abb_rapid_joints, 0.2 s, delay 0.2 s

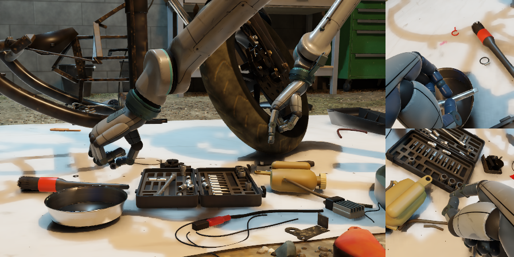R joints 136 5 27 109 -9 -17 4, 460 16 113, -35 6 -93, 80 54 -27, 0, tips 32 78 94, 29 110 116, 5 29 74, -8 26 69, -19 28 64. L joints 121 37 7 72 -56 -15 62, 674 432 90, 13 -22 -97, -82 -58 2, 0, tips 17 -38 104, 19 -54 103, 7 -34 79, -8 -29 71, -17 -31 63. Torso joints 24. Camera 127 1023 294, 52 -84 -16, -85 -53 0
T_ROB_R: MoveAbsJ [136.4,5.0,27.1,109.2,-9.4,-16.9,3.6], vmax, fine, tool0;
T_ROB_R: g_MoveTo 0.0;
T_ROB_R: Set_thumb [32.3,78.4,94.4];
T_ROB_R: Set_index [28.8,110.3,116.0];
T_ROB_R: Set_middle [5.4,28.6,74.0];
T_ROB_R: Set_ring [-8.0,26.0,68.8];
T_ROB_R: Set_little [-19.0,28.3,64.1];
T_ROB_L: MoveAbsJ [121.1,36.6,7.1,72.2,-56.2,-15.4,62.2], vmax, fine, tool0;
T_ROB_L: g_MoveTo 0.0;
T_ROB_L: Set_thumb [17.4,-38.0,104.1];
T_ROB_L: Set_index [19.4,-54.3,103.3];
T_ROB_L: Set_middle [6.7,-34.2,78.9];
T_ROB_L: Set_ring [-8.2,-29.3,71.0];
T_ROB_L: Set_little [-17.4,-31.0,63.2];
Set_torso [24.5];

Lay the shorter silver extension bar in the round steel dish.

T_ROB_R: MoveAbsJ [136.4,5.1,27.1,109.2,-9.4,-16.9,3.6], vmax, fine, tool0;
T_ROB_R: Set_thumb [32.5,78.3,95.3];
T_ROB_R: Set_index [28.4,109.4,115.8];
T_ROB_R: Set_middle [5.3,28.5,74.4];
T_ROB_R: Set_ring [-8.4,25.7,69.1];
T_ROB_R: Set_little [-18.4,28.3,64.2];
T_ROB_L: MoveAbsJ [106.3,43.9,25.3,54.4,-50.8,-23.2,47.0], vmax, fine, tool0;
T_ROB_L: Set_thumb [17.5,-40.1,102.3];
T_ROB_L: Set_index [19.5,-51.6,101.8];
T_ROB_L: Set_middle [6.6,-34.1,78.7];
T_ROB_L: Set_ring [-8.4,-29.2,69.8];
T_ROB_L: Set_little [-16.7,-31.2,63.6];
